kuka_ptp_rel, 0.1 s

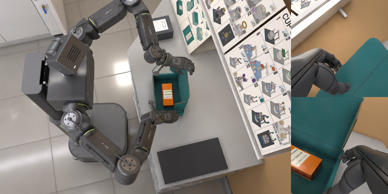R joints 101 47 -124 122 36 -43 111, 494 -101 83, 0 38 -93, 100 -1 0, 77, tips 14 -6 104, 18 83 106, 4 83 105, -11 83 102, -23 83 88. L joints 106 36 -101 115 35 -65 86, 580 40 271, 46 -10 -88, -86 19 -47, 34, tips 13 -16 105, 17 -62 105, 4 -64 105, -11 -64 102, -23 -66 92. Torso joints 765. Base. Camera 377 -549 1534, 0 35 -94, 100 -3 -1

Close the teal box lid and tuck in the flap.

R: GRIP(75.1)
L: GRIP(24.3)
L: SET_thumb({thumb_x 0.2, thumb_y -13.5, thumb_z -1.4})
L: SET_index({index_x 0.0, index_y 7.0, index_z -1.1})
L: SET_middle({middle_x 0.0, middle_y 4.1, middle_z -1.2})
